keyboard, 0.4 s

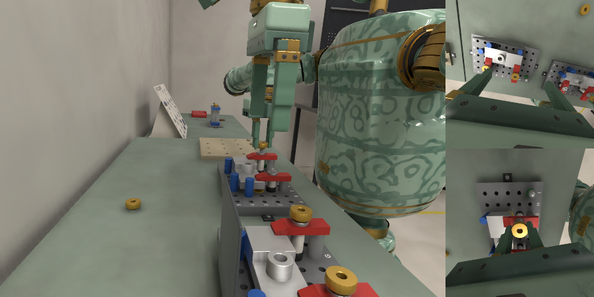R 118 174 741, 1 100 0, 95 -1 31, 29. L 61 45 367, 0 100 1, -9 -1 100, 110. Base. Camera 269, 1 25 97, 100 -6 0

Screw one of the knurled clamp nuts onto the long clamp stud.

R> f6 x10
